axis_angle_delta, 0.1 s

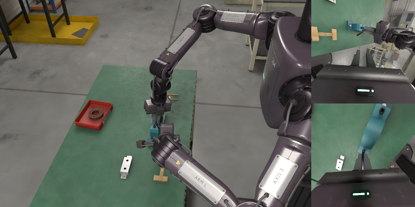R 539 -138 128, 14 3 -99, -88 -45 -14, 5. L 461 38 242, 9 -81 -58, 4 -58 81, 18. Base. Camera 354 808 1076, 14 -74 -66, -99 -15 -4

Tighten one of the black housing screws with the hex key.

right position: -0.3 -0.2 -0.1; rotation: -0.15 -0.13 0.98 29.1; gripper: 0.0
left position: 0.0 0.0 0.0
base: 0.0 0.0 0.0
